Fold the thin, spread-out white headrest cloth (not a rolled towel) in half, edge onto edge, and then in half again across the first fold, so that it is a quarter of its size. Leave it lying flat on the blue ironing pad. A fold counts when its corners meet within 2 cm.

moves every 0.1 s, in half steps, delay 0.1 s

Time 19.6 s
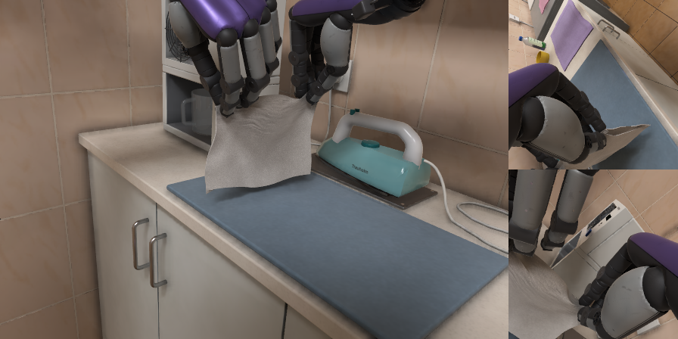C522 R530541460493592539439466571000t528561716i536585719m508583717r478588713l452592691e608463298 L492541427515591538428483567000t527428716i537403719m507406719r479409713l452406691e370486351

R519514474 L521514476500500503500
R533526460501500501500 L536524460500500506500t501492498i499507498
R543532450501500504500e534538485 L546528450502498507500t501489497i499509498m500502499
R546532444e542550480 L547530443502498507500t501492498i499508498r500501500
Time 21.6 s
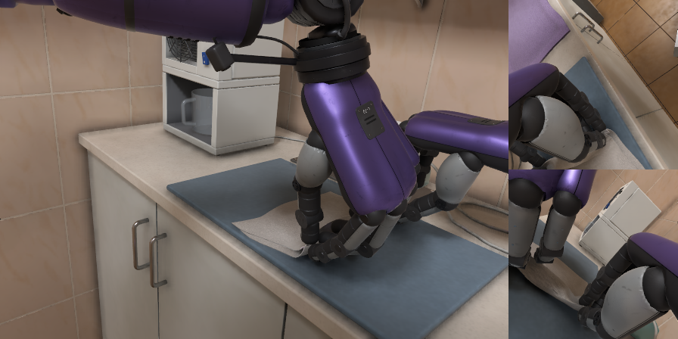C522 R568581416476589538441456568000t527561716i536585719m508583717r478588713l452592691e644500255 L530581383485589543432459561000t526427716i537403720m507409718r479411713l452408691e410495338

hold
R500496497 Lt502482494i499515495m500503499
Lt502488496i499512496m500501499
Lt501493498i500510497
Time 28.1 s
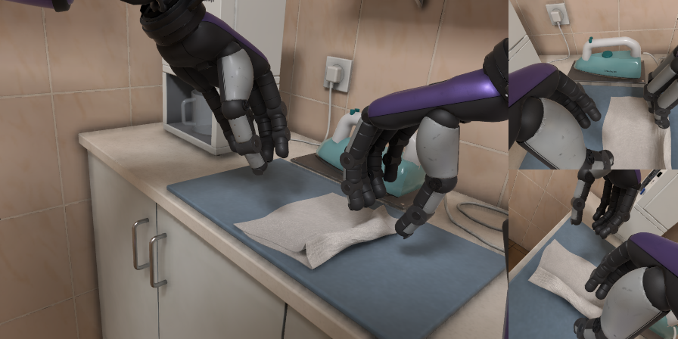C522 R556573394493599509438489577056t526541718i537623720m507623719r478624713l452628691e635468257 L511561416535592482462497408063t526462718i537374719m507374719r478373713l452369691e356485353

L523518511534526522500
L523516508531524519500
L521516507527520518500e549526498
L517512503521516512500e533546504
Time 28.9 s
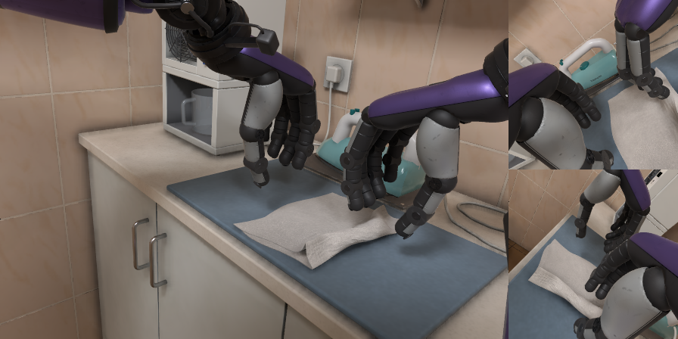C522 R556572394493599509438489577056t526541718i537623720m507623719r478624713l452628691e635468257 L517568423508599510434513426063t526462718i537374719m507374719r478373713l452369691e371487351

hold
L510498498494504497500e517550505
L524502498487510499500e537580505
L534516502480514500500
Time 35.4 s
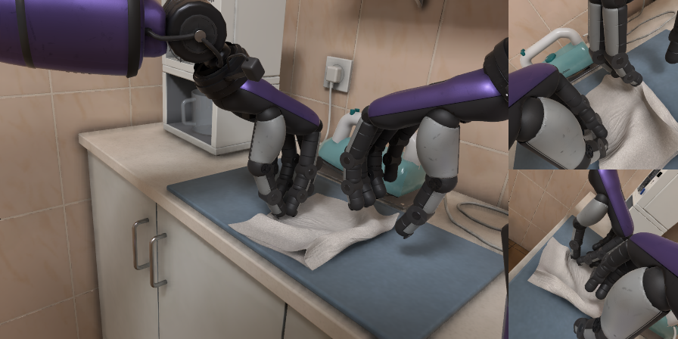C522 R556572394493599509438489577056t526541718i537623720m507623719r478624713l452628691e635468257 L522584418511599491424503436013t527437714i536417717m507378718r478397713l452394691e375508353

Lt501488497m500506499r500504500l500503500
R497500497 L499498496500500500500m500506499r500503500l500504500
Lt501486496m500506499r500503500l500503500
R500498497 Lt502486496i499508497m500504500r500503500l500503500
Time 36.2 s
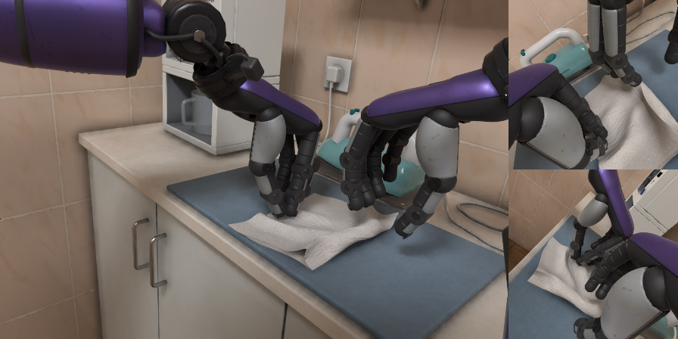C522 R555573394493599509438489577056t526541718i537623720m507623719r478624713l452628691e635468257 L522584417511599491424503436007t527436715i536417718m508388717r478404713l452401691e375508353

L497460500t502484495m500502500r500502499l500502500
L494444503504498501500
L489446509510496501500t500503502i501497501m499499502r500504500l500504500
L492468506507496501500t500501502i501497501m499501502r500505500l500506500
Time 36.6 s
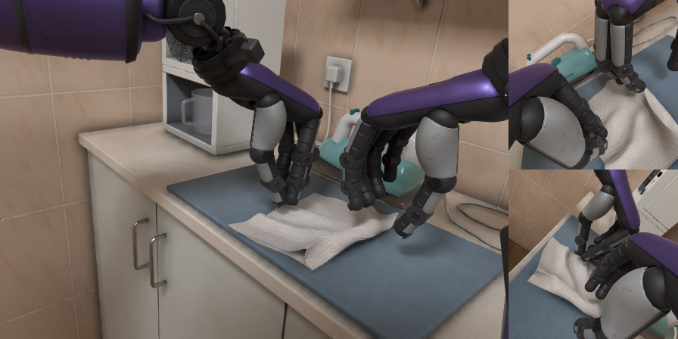C522 R555573394493599509438489577056t526541718i537623720m507623719r478624713l452628691e635468257 L521577418511599492424503435005t527435715i536416718m508390717r478406712l452403691e374504353

Lt500500502i501496501r500501500l500503500
L500502497500500500500t500497501i500495500m500504500l501498500
Lt500495500m500505500
Lt500495500l500498500
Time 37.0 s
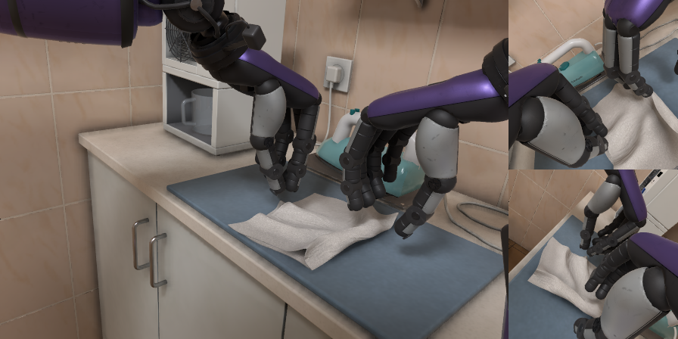C522 R555573394493599509438489577056t526541718i537623720m507623719r478624713l452628691e635468257 L520574420511599496425505434008t526435718i537412719m507391719r478409713l452406691e373501353

R499498496 L499498496t500495500m500505500
Lt500496500m500505500
L493492504507496501500t500496500m500505500
L485476513516492501500m500505500
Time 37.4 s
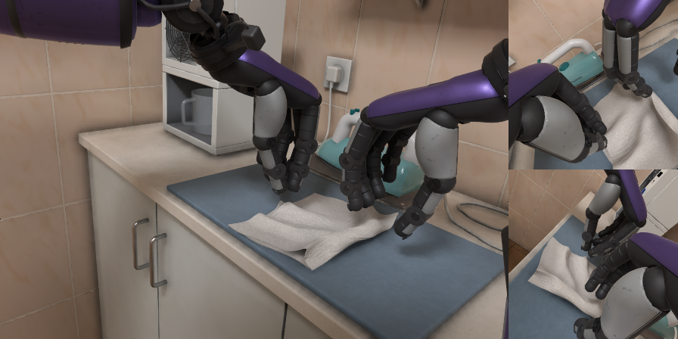C522 R555573394493599509438489577056t526541718i537623720m507623719r478624713l452628691e635468257 L520574420511599496425505434001t527430718i537408719m507398719r478408713l452405691e373501353

L485474510516492501500m500505500
R499496496 L492486503m500505500
Lm500505500
Lt500498499m501500500
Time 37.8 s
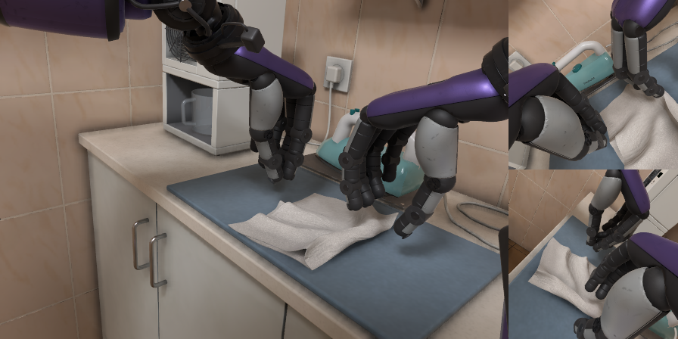C522 R555572394493599509438489577056t526541718i537623720m507623719r478624713l452628691e635468258 L517570423511599506429512431000t527429718i537408720m507404719r478408713l452405691e369496353

Lt500495498i500503499m500499499
Lt500501499i500498500m500495500r500495501l499495500
Lt500515501i500484501m500484501r500488500l500489501
Lt500527501i500477501m500476501r500471501l501479501
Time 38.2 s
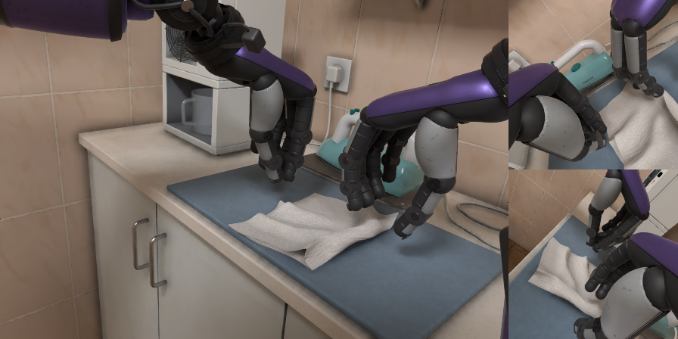C522 R555573394493599509438489577056t526541718i537623720m507623719r478624713l452628691e635468257 L517570423510599505428511431000t526428717i537407720m507404719r478407713l452403691e370496353

Lt501524500i500474500m500483499r501479500l500481500
Lt500519500i500485499m500486500r501488499l501487499
Lt500509499i500491499r500492499l500488499
Ll500491499
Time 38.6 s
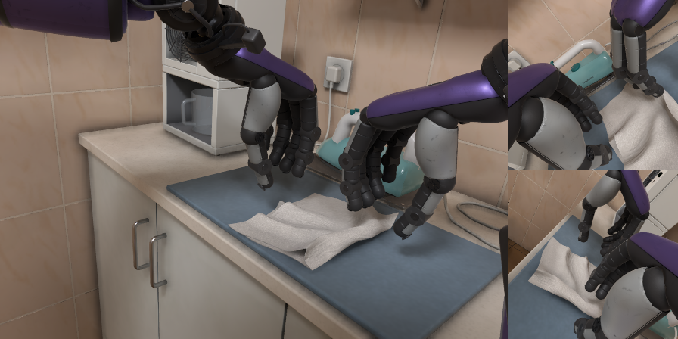C522 R555573394493599509438489577056t526541718i537623720m507623719r478624713l452628691e635468258 L518570423510599505428511431050t527456718i537379720m507381719r479382713l452381692e370497353

hold
Ll500498500
hold
hold
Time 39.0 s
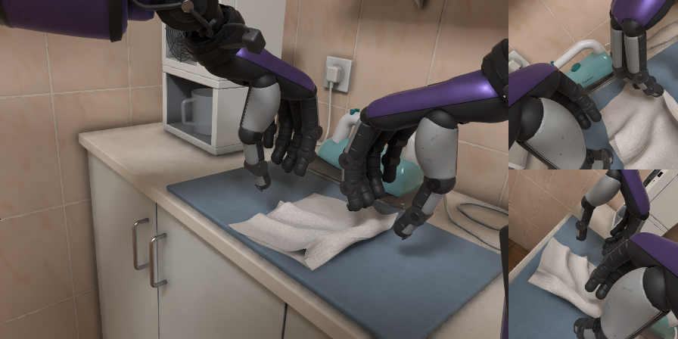C522 R555573394493599509438489577056t526541718i537623720m507623719r478624713l452628691e635468258 L517570423510599505428511431058t527460717i537376719m507376719r478375713l452372691e370497353

L504502501499498504500t500499501i500502500m500502500r500501500l500502500
L509510503497494509500t500491501i500505500m500505500r500505500l500505500
L516520504497492514500t500495500m500506500
L516530504497492517500t500494500i500505500m500506500r500505500l500505500
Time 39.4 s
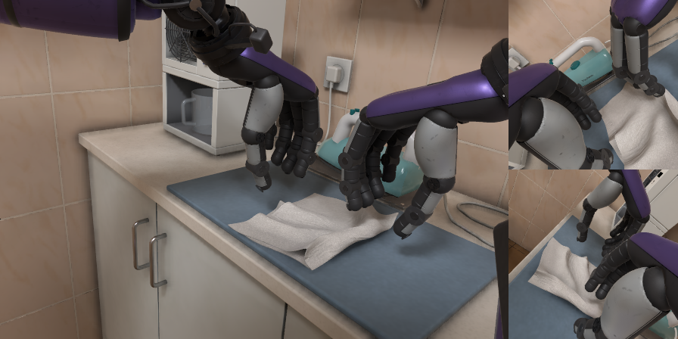C522 R555573394493599509438489577056t526541718i537623720m507623719r478624713l452628691e635468258 L518572423507600503429507430054t527458718i537378719m507378719r478377713l452374691e374496352

L510542501500494511500t500500499i499500500m500501500r500505500l500505500
L503550500t500494499i500502500m500501500e531552497
L497540500t499498500i500503500m500502500e514558503
L497524497t500496499i500503499m500502499e511550503
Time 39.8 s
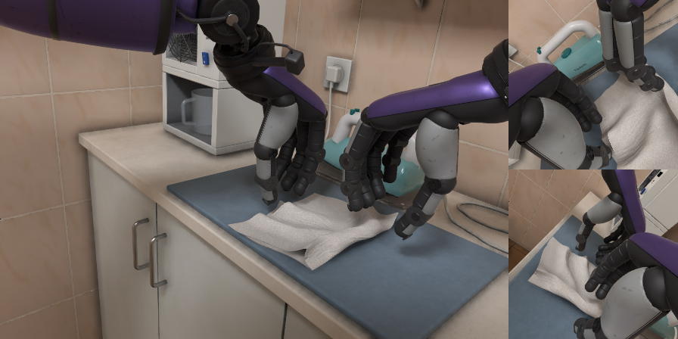C522 R555573394493599509438489577056t526541718i537623720m507623719r478624713l452628691e635468257 L520581424498600501432499427045t527453717i536381719m507382720r478383713l452380691e385500350

L500506494t501490498i500506499m500505499e511534500
L500500494t500499500i500501500m500501500e518530498
Lt500497500i500502500m500501500e520520497
Lt499507502i500498501m500498501
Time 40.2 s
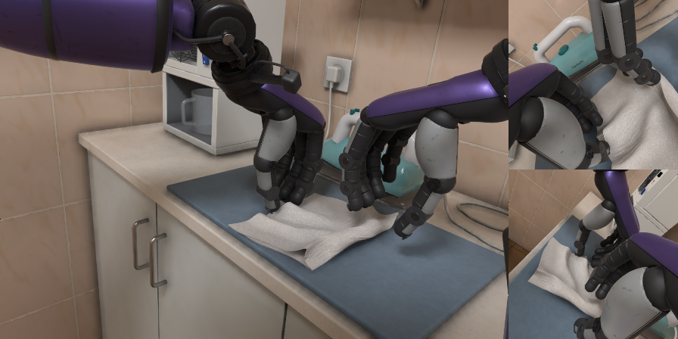C522 R555573394493599509438489577056t526541718i537623720m507623719r478624713l452628691e635468257 L520584424499600502432501427032t527445716i537387719m507387719r478384713l452381691e384504350

Lt499505501m500499500
hold
hold
hold
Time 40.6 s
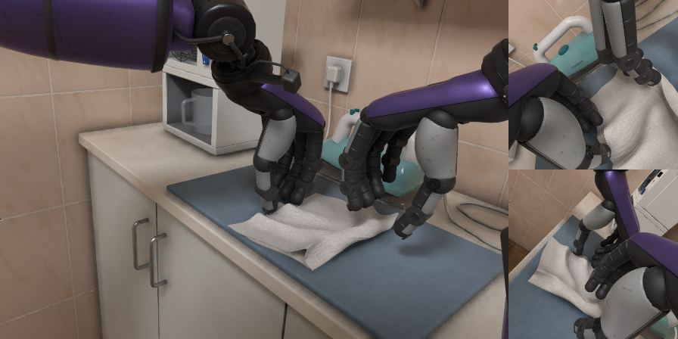C522 R555573394493599509438489577056t526541718i537623720m507623719r478624713l452628691e635468258 L520584424499600502432501427040t526451718i537385720m507385719r478384713l452381691e384504350

hold
L497500497
L499502499
L500504497
hold
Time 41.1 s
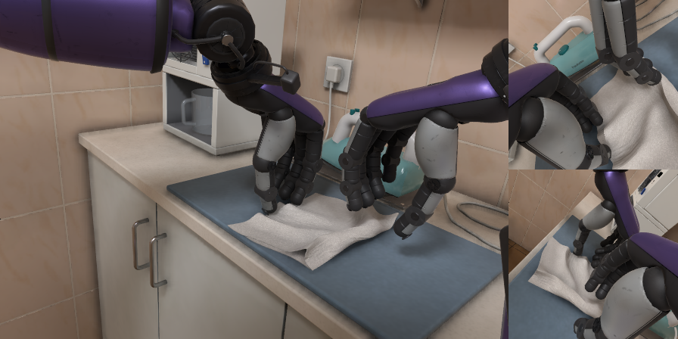C522 R555573394493599509438489577056t526541718i537623720m507623719r478624713l452628691e635468258 L520584425499600502432501427040t526452718i537386720m507385719r478384713l452381691e384504350

hold
hold
Li500499500
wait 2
Lt500495500i500505500m500504500r500505500l500505500
hold
Li500505500m500504500r500505500l500505500
L499504499t501500500i500505500m500504500r500505500l500505500
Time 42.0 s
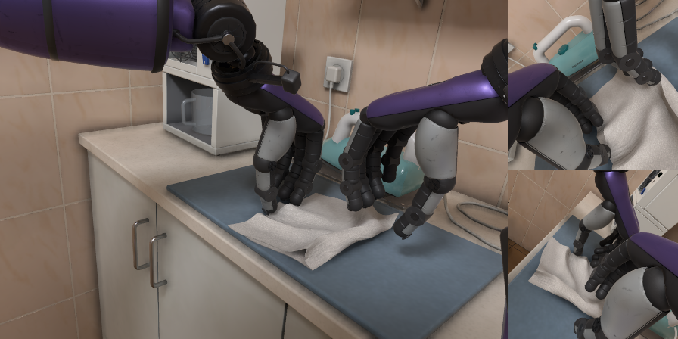C522 R555573394493599509438489577056t526541718i537623720m507623719r478624713l452628691e635468258 L520584424498600502432500427035t526450718i537389719m507388719r478388713l452385691e384504350

Li500505500m500504500l500505500
Li500505500m500505500r500505500l500505500
Li500506500m500505500r500505500l500505500
Li500506500m500505500r500505500l500505500
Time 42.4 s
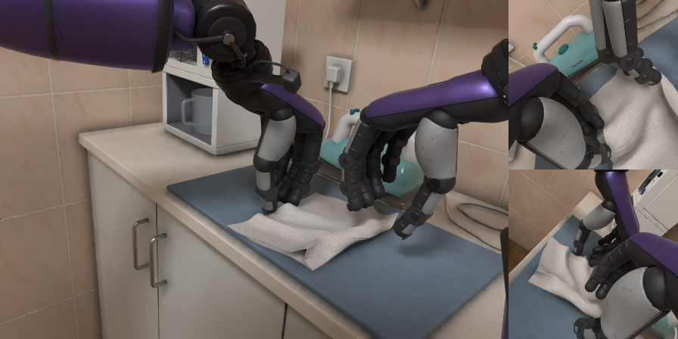C522 R555573394493599509438489577056t526541718i537623720m507623719r478624713l452628691e635468258 L520584425498600502432500427030t526450718i537395720m507393719r478393713l452391691e384504350

Li500506500m500505500r500505500l500505500
Li500506500m500505500r500505500l500505500
Li500507500m500505500r500505500l500505500
Li500507499m500505500r500505500l500505500
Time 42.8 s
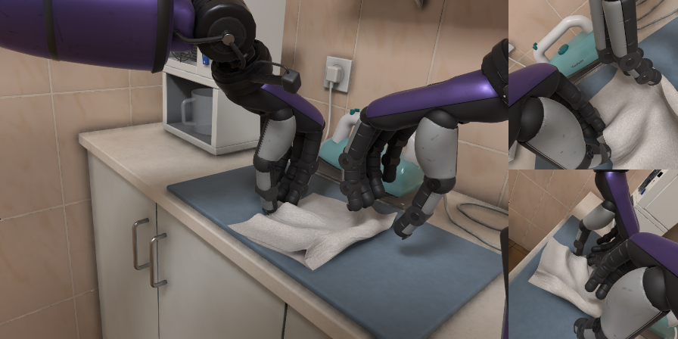C522 R555573394493599509438489577056t526541718i537623720m507623719r478624713l452628691e635468258 L520584425498600502432500427024t526450718i537401720m507400719r478400713l452397691e384504350

Li500508499m500505500r500505500l500505500
Li500507500m500505500r500505500l500505500
Lm500505500r500505500l500505500
Lm500505500r500505500l500505500
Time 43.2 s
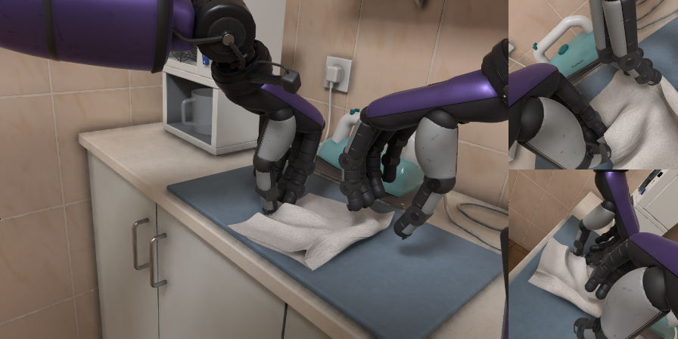C522 R555573394493599509438489577056t526541718i537623720m507623719r478624713l452628691e635468258 L520584425498600502432500427016t526450718i537410720m507406719r478407713l452404691e384504350

Lt500495500m500501500r500504500
Lt501487498i500505498m500501499
Lt501478495i499510496m500503498
Lt502472492i499513495m500507497
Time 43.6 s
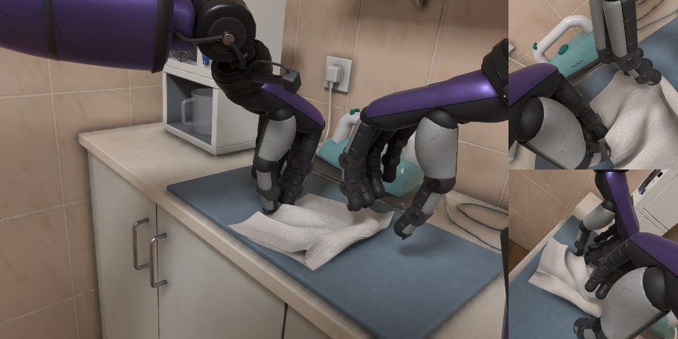C522 R555573394493599509438489577056t526541718i537623720m507623719r478624713l452628691e635468258 L520584424498600502432500427008t526446718i537414719m507410719r478412713l451409691e384504350

Li499510496
hold
Lt503479494m500502500
hold
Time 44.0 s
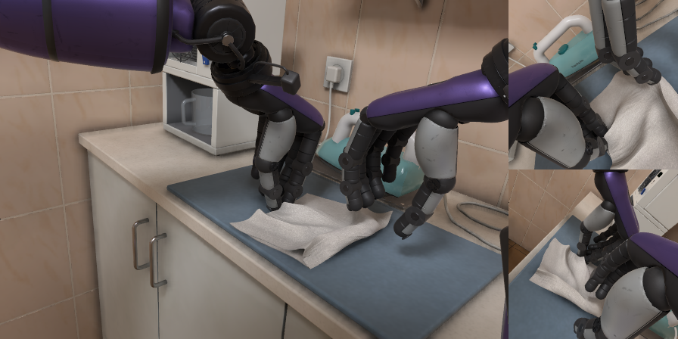C522 R555573394493599509438489577056t526541718i537623720m507623719r478624713l452628691e635468257 L520585425499600502432501427000t526437716i537414719m507417716r478412713l451409691e384504350

hold
Lt503479493m500502499
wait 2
L499498496m501500500
L499494496t502482494i498508496m500497501r500497500l500497500
L499490496t501495499i499495500m500493501r500488501l499491500
L499484496t501508501i499484501m499472506r500486500l500486500
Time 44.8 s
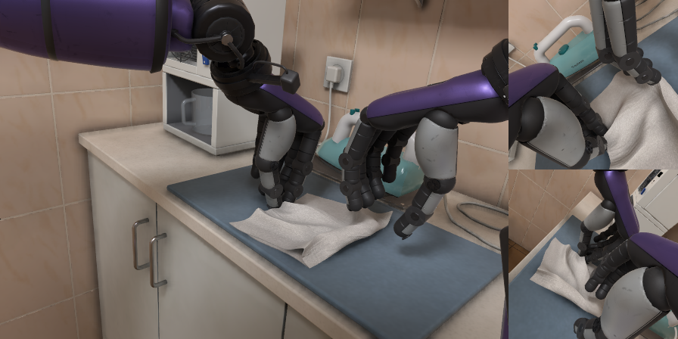C522 R555573394493599509438489577056t526541718i537623720m507623719r478624713l452628691e635468258 L520584424499600502432501427000t526436716i537413719m508418716r478411713l452408691e383504350

L499480496t501512502i500483501m500480502r500481500l500483500
L499486496t500513502i500483501m500485500r500488499l501487500
Lt500506501i500491499m500494499l500491500
Lt500501500i500496499r500498500l500496500
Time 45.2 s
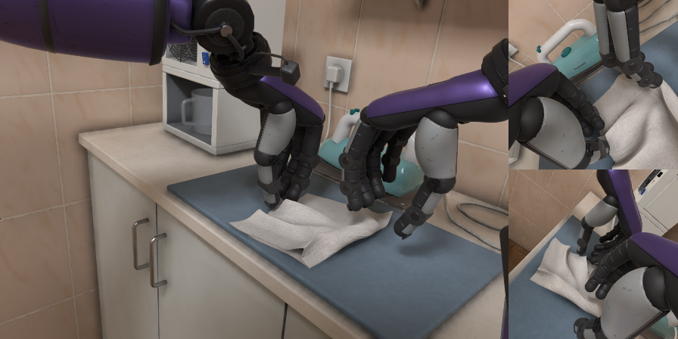C522 R555573394493599509438489577056t526541718i537623720m507623719r478624713l452628691e635468257 L520581424499600502432501427024t526445717i537394720m507395719r478391713l452389691e383502350

hold
Lt500496500i500504500m500503500r500503500l500504500
L501494493500498500500t500494499i500502500m500501500
L504494490500496497500t500497500i500502500m500503500
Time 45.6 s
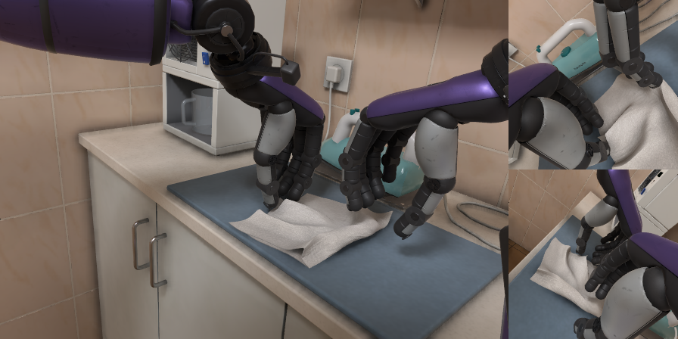C522 R555573394493599509438489577056t526541718i537623720m507623719r478624713l452628691e635468257 L520581424499600502432501427028t526445718i536391719m507391719r478390713l451386691e383503350

L510496487501496496500t500495499i500502500
L511498486t501490497i500505498m500503499
L514504486501500499500t500499500i500501500m500501500
L514510486t499504501
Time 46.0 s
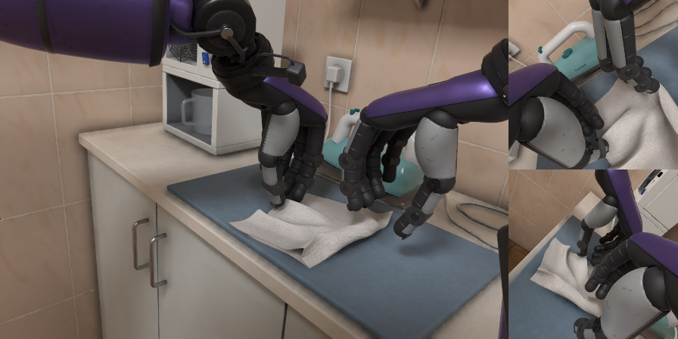C522 R555573394493599509438489577056t526541718i537623720m507623719r478624713l452628691e635468257 L521581422501600503434503425017t527438716i536395719m507394719r478392712l452389691e383502350

L507514490t499507502
L501510496m500499500
L499504499
hold
